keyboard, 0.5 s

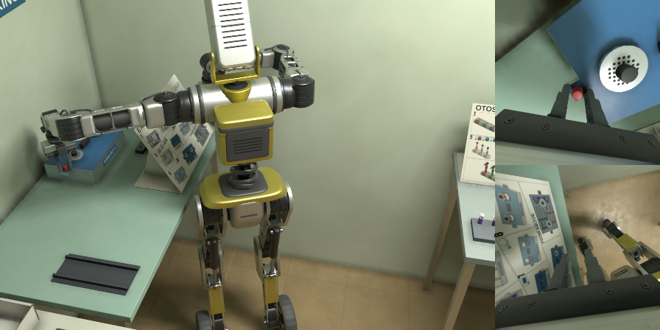R -147 1083 1750, 0 100 0, 98 0 -18, 26. L -698 1206 1582, 0 100 0, 85 0 53, 26. Base. Camera 2105, -1 61 79, 100 1 0

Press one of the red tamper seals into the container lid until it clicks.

L> d1 r19 x26
